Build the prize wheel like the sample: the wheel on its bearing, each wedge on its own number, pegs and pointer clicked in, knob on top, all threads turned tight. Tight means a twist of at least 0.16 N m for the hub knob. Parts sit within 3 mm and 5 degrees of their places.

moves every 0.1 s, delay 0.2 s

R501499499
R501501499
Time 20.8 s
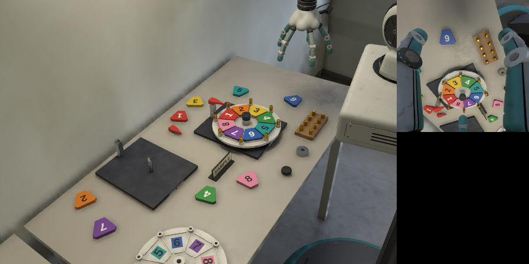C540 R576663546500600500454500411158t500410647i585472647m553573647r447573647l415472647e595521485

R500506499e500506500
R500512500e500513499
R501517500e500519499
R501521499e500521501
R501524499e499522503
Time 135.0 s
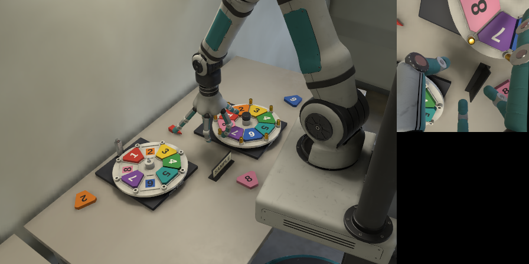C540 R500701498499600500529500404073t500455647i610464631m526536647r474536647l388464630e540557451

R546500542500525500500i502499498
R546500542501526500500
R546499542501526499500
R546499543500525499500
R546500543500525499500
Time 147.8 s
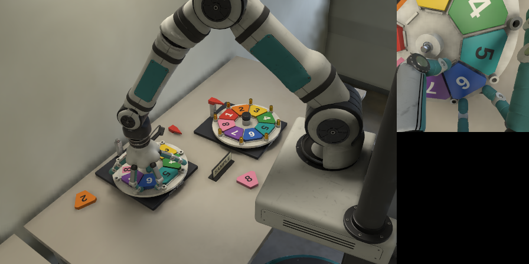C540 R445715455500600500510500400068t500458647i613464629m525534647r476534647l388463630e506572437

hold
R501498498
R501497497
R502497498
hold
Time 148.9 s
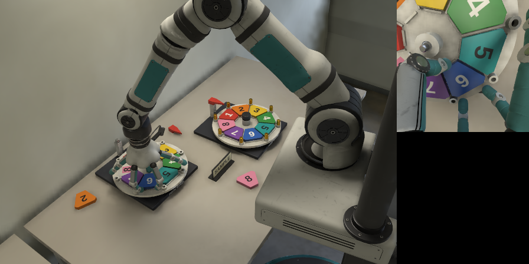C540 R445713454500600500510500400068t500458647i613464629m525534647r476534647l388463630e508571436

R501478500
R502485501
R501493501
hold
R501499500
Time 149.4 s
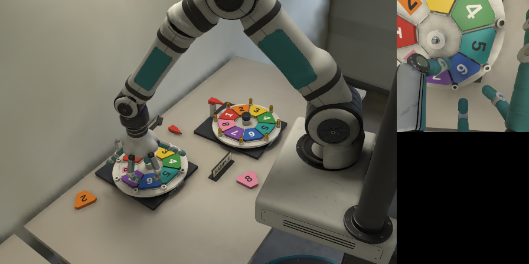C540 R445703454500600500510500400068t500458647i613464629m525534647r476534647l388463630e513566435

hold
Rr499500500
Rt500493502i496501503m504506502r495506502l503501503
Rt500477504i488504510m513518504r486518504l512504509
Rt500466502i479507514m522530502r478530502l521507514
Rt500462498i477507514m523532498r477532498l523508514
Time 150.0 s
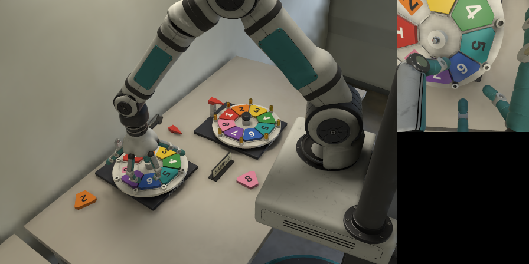C540 R445703454500600500510500400084t500450649i609465632m529540649r471540649l391464633e513566435

Rm516523496r484523496l516505509
Rt500485496
Rt500494498r497504498
hold
hold
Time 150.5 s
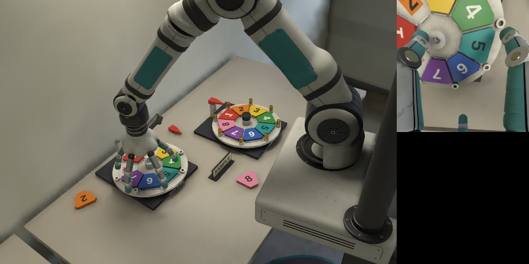C540 R445703454500600500510500400158t500411647i586472646m552572647r448572647l414472647e513566435

R496493500t500509500i496502500m499497500r502498500l504501500
R488489499500499501500t500513500i493503500m497495500r504495500l507502500
R471491496500495501500t500512500i490503500m495492500r505492500l509503500
R455497494500491500500t500508500i490503500m494492500r506491500l510503500
R445503493500487500500t500506500i490503500m494492499r506491499l510503499
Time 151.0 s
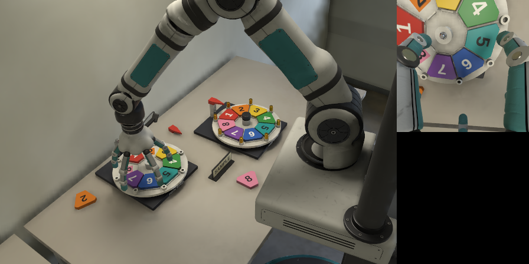C540 R438700453500600500513500401147t500421647i579475647m549567647r451567647l421474647e511568435

R443507493500485500500i490503500m494492500r506492500l510503500
R443509492500484500500t500504500i489503500m494492500r506492500l510503500
R444512493500484501500t500505500i489504500m494491500r506491500l510504500
R448518493499486501500t500506500i489504500m493491500r507491500l510504500
R455521494499488501500t500507500i489504500m494491500r507491500l510504500
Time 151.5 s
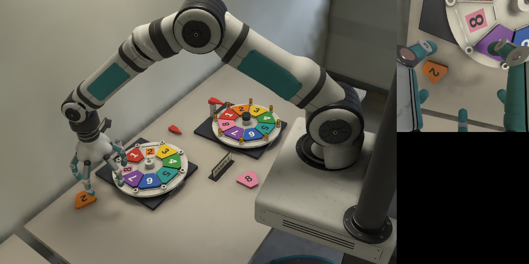C540 R406705450501600500540500408121t500429647i563479647m540554647r461554647l437479647e492589434

R471520497500493501500t500508500i489504500m494491500r507491500l511503500
R486516499500497502500t500508500i489504500m493491500r507490500l511503500
R496508500t500509500i489504500m493491500r507490500l511503500
Rt500508500i495501500m494492500r503496500l506502500
Rt500509500i495501500m497496500r503496500l505502500
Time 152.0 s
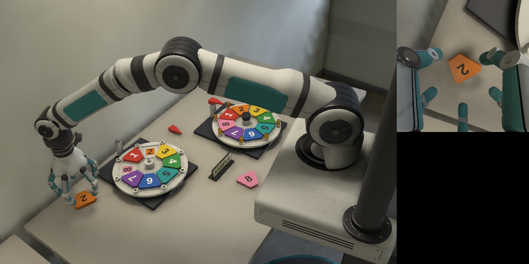C540 R392714449500600500551500414090t500441647i547485647m530541647r471540647l452484647e483607434

Rt500510500m498497500r502497500l504502500
Rt500501500i498501500r501498500l502501500
Rt500507499i487504497m492489497r508489497l513504497
R502500500t500520494i471509489m482475489r518476489l529509489
R502504500t500504500i501500500m501501500r499501500l499500500
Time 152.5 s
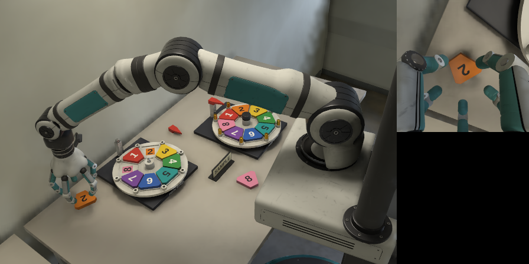C540 R392714449500600500551500414074t500451647i541487646m525535647r475535646l459487647e483606434

R503510501t500498502
R503519501t500492503m510514505r490514505
R502523501500501500500
R501519501i503499501
R501511501
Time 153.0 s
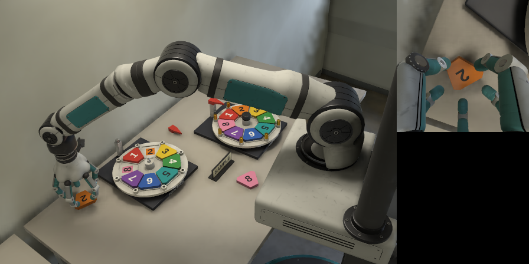C540 R392723449500600500550500414071t500456647i540487646m525535647r475535646l459487646e481611434

R502505500
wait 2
Rt500501500i499500500
Rt500504500i496501500m498497500r502497500l503501500
Rt500506500i495502500m497496500r503496500l505501500
Rt500506500i495502500m497496500
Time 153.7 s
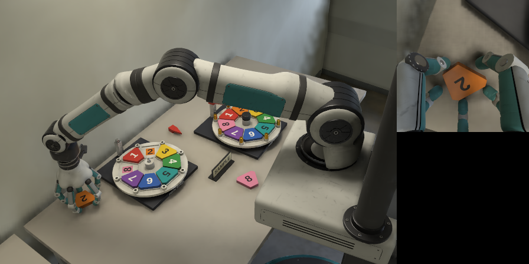C540 R392726449500600500550500414071t500456647i542487647m526535647r474535646l458487646e481613434

R501499501500501500500t500506500i495502500m497496500r503496500l505501500
Rt500500499i495501500m500499500r499500500l504501500
R502499500500500500500t500500499i495501500l504502500
Ri495501500l504502500
Ri495502500l504502500
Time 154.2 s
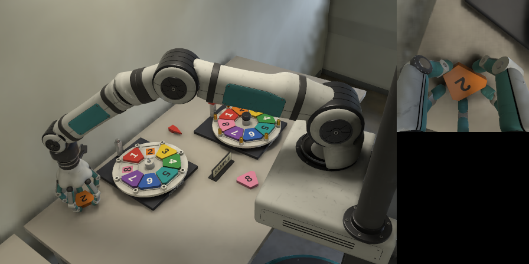C540 R392726449500600500549500413064t500461647i534489647m523532647r476533647l465488646e481613434

R501499501i498501500l504501500
Rm499499499r501500500l501500500
Rt500505499i493502497m495494498r504494498l506501498
Rt500509497i487504494m492488495r508489496l511503495
Rt500511496i483505492m490485494r510487494l515505493
R501498500i484505494m492486495r508488496
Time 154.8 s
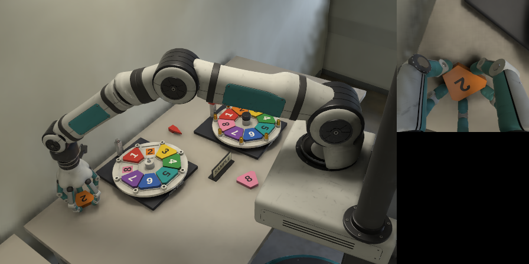C540 R392726449500600500550500413061t500461646i530490646m522531646r477532646l469490646e481613434

R501495500500499500500i485505494
R502489501t500510497
R506479504500501500500
R510471508500505500500
R517470515500521500500
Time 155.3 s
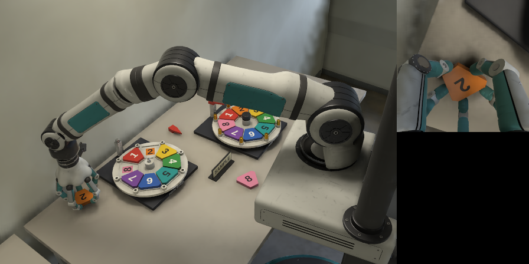C540 R393722449500600500550500413060t500462646i530490646m521531646r478531646l469490646e482610435

R523474522500539500500
R524480523500549500500m494486495r506488496
R521487519500551500500
R520491518500551500500
R520492519500552500500
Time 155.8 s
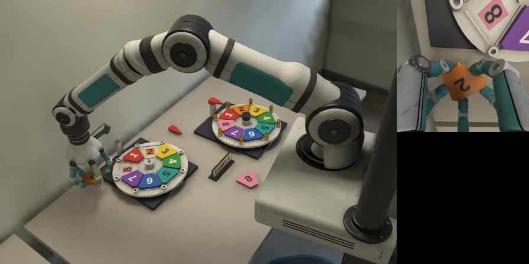C540 R404710459500600500481500402060t500462646i530490646m521531646r478531646l469490646e489594439

R521493520500552499500
R521495519500551499500
R521495519500552500500
R521496519500552500500
R522496520500551500500
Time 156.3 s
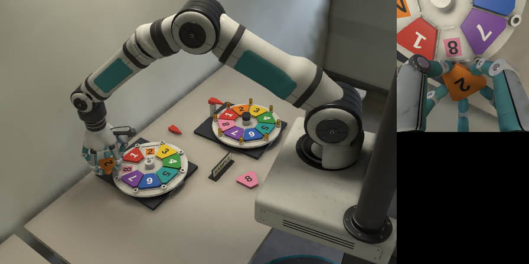C540 R415707469500600500408500462060t500462646i530490646m522531646r478531646l469490646e496586443

R522496520500551500500m495485495r505487496l514504494
R522497520500552500500
R521497520500552500500
R521498520500551500500
R522498521500551500500
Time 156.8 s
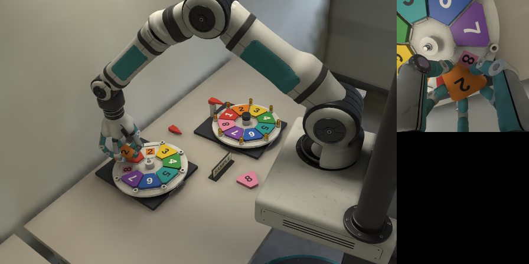C540 R427706480500600500418500557059t500462646i530490646m522530646r478531646l469490646e502581448

R525499523500550500500
R527500524500545500500
R523502521500529500500
R516505514500514500500
R508504507
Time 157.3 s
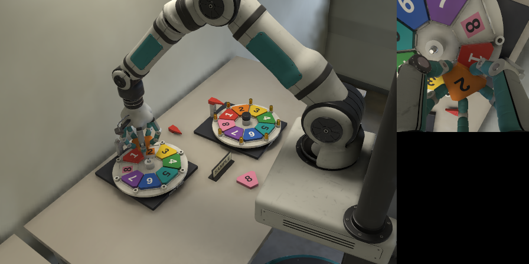C540 R440706491500600500486500599059t500462646i530490646m522530646r478531646l469490646e508577453

hold
hold
Rt500511496m496485495r504488496
Ri503499499l497499499
Ri506498502m497491498r503491498l494498502
Ri507498502l494498502
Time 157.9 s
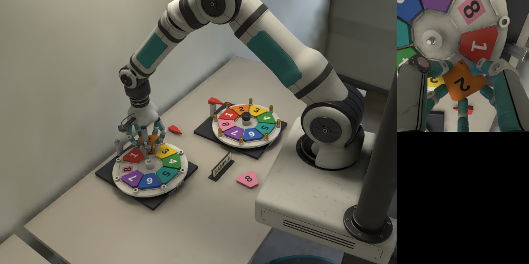C540 R442707493500600500490500599059t500461646i531489646m522530646r478530646l469489646e508577454

R501499500500501500500i507498502m497493498r502493498l493498502
Ri507498501l493498501
Ri507498501m497492497l493498501
Ri507498501r503492497l493498501
Ri507498501l493498501
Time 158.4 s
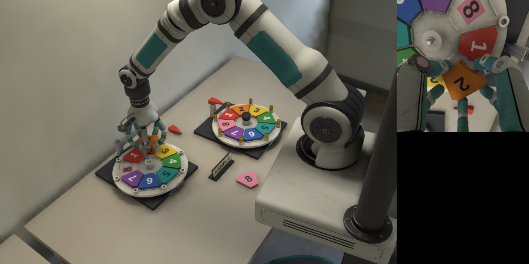C540 R442707493500600500491500600060t500461646i541486649m522530646r478530646l459486648e508577454

Ri507498501l493498501
Ri507498501l493498501
Ri507498500l493498500
hold
hold
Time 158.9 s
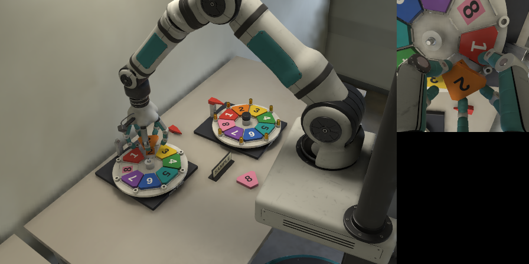C540 R442707493500600500491500600060t500461646i551483650m522530646r478530646l449483649e508577454

Ri503500499l496499499
Ri507498500l493498500
Ri507498500l493498500
Ri507498500l493498500
Ri507498499l493498499
Ri507498499l493498499
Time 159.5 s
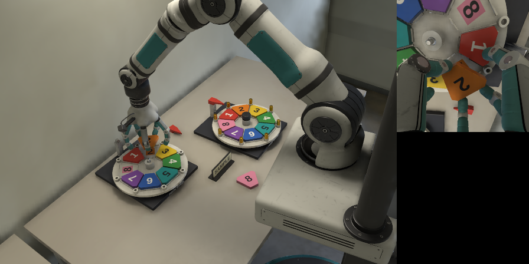C540 R442707493500600500491500600060t500461646i559481650m522530646r478530646l440481649e508577454

Ri507498499l493498499
Ri507498499l493498499
Ri507498499l493498499
Ri507498499l493498499
hold
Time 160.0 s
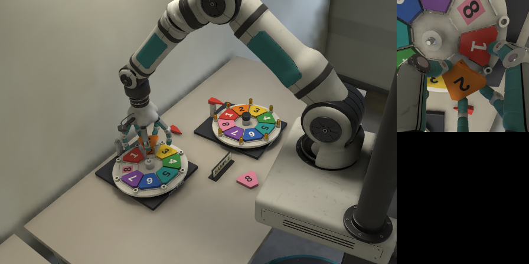C540 R442707493500600500491500600060t500461646i569478648m522530646r478530646l431478648e508577454

hold
Ri503499499l497499499
Rt500507497i503499499m498495498r502495498
Rl497499499
Rt500507498i503499499l497499499
Ri503499499m498495499r502495499
Ri503499499l497499499
Rt500505499i499500501m499497500r501497500l501500501
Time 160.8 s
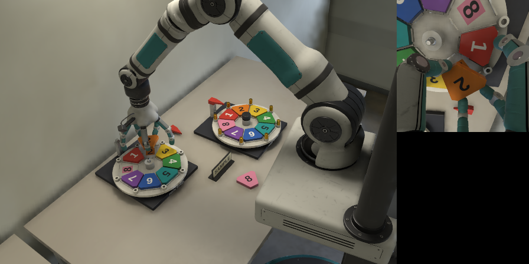C540 R442707493500600500491500600060t500460646i578475646m522530646r478530645l422475646e508577454

Ri503499499m499497499r501497499l497499499
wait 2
Ri503499499l497499499
Rt500504499i503499499m499498499r501498499l497499499
hold
Ri503499499l497499499
Ri503499499l497499499
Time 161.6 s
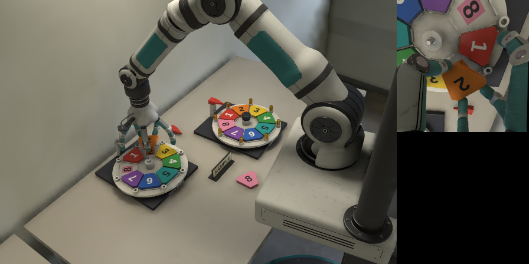C540 R442707493500600500491500600061t500460646i584473644m522530646r478531646l415473644e508577454

hold
hold
Ri503499499l497499499
hold
Ri503499499l497499499
Ri503499499l497499499
Ri503499499l497499499
Ri503499499l497499499
Ri503499499l497499499
hold
hold
Ri503499498l497499498
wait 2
Ri503499498l497499498
hold
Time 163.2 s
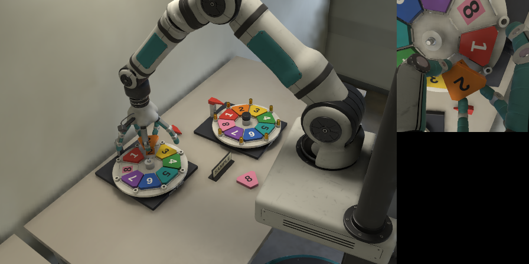C540 R442707493500600500491500600061t500460646i596469640m522530646r478531646l404469639e508577454

Ri503499498l497499498
Ri503499498l497499498
hold
hold
Ri503499498l497499498
hold
hold
Ri503499498l497499498
hold
Ri503499498
Ri503499498
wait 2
R501505501503500501500
R501511500505500501500
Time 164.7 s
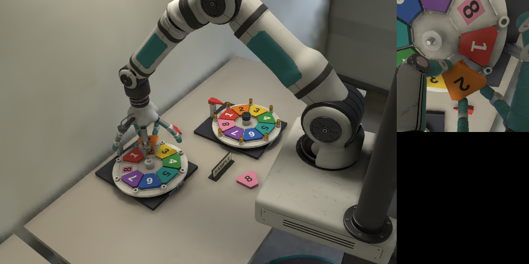C540 R442707493500600500491500600061t500460646i605466634m522530646r478531646l397467634e508577454

R501514499
R501513500502500501500
R501510500
R501506499501500500500
R502503498
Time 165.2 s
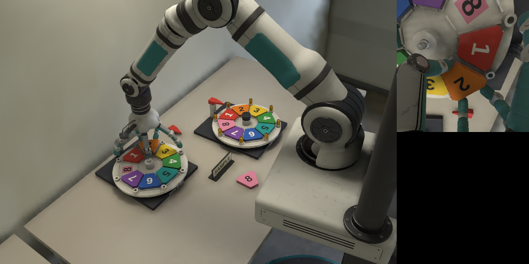C540 R442714493499600506491494599061t500460646i605466633m522530646r478531645l397467634e506580454

R502501497
R502500496
R501500496499500500500
R501500499497500500500
R501500501496500500500
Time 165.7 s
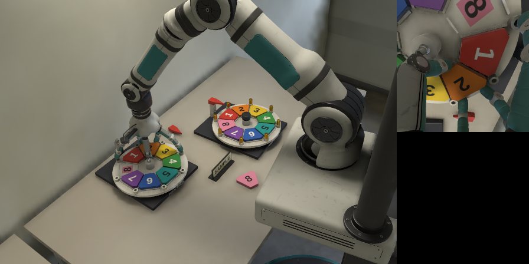C540 R442715491499600506491494599061t500460646i605466633m522531646r478531646l397467634e505580453

Ri501499499l499499499
hold
hold
Rt500498500m501502500r499502500
hold
hold
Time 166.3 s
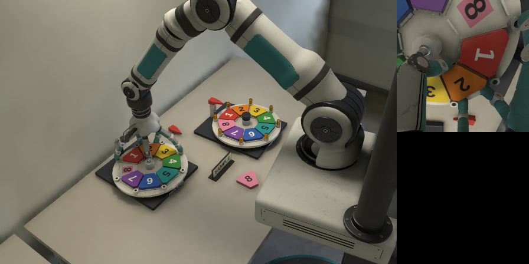C540 R442716491499600502491498600062t500460646i605465633m522531646r478532646l397466634e505581455

Rt500498499m502502500r498501500
Rt500497500r498502500
Rt500497500m502502500
Rt500496501m502502501r498502501
Rm502502501r498502501
Rm502502501
Rt500498500m501502500r498502500
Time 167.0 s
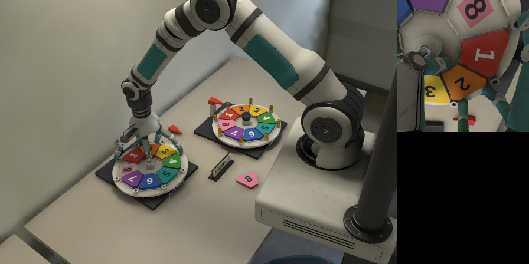C540 R442716491499600502491498600073t500454646i605465633m526536647r474536646l397466634e505581455

Rt500497500m501502500
Rt500496500r498502500
Rm501502500r498502500
Rt500497501m501502500
R501497499499500500500m501502500r499502500
R501493499498500499500t500498501m502502500r499502500
R502485500t500499500r499502500
R502476500r498502500
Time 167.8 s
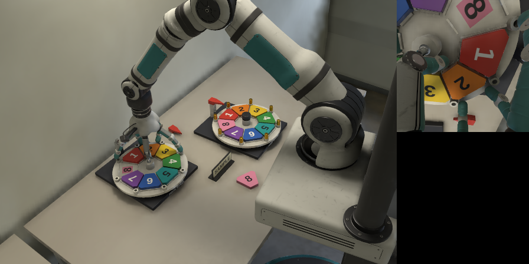C540 R442715491499600501491499600080t500452647i605465633m528539647r471539646l397466634e505580455

R501470500t500501499m501502500r498502500
R501467500t500501500m501502500r498502500
R501472501m501502500r499502500
R501481501m502502500
R501489500
